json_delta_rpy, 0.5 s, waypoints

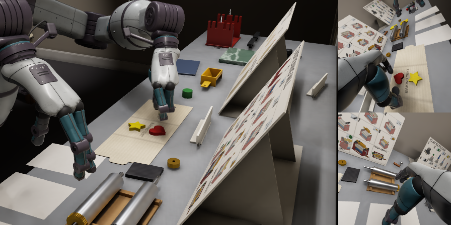R 653 97 915, 0 0 -100, 100 0 0, 119, tips 21 -14 152, 30 130 154, 6 130 155. L 574 456 842, 0 0 -100, -78 63 0, 28, tips 24 -24 133, 25 -91 135, 9 -54 85. Camera 1214 -277 1299, -58 70 -42, 76 65 4

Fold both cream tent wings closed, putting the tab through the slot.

{"right": {"position": {"x": -0.3, "y": 0.0, "z": 0.1}, "rotation": {"roll": -0.1, "pitch": 0.0, "yaw": 0.0}}, "left": {"position": {"x": -66.4, "y": 79.5, "z": 32.8}, "rotation": {"roll": 4.3, "pitch": 7.2, "yaw": 12.0}, "grip": 0.25, "thumb": {"thumb_x": 0.1, "thumb_y": 0.5, "thumb_z": 0.0}, "index": {"index_x": -0.5, "index_y": -0.5, "index_z": 0.1}, "middle": {"middle_x": -1.0, "middle_y": -0.1, "middle_z": 8.0}}}
